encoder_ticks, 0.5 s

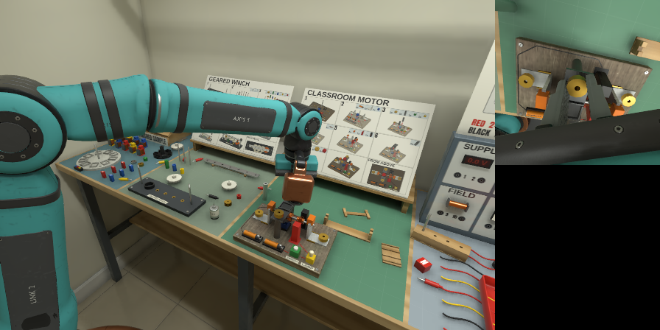R joints 45 7 98 0 75 126, 528 -468 105, 0 0 -100, 16 -99 0, 23. Camera -123 -495 558, 85 21 -49, 25 -97 1
2560,2125,3159,2046,2904,3477,23

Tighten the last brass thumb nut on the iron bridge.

2559,2125,3159,2046,2907,3766,0
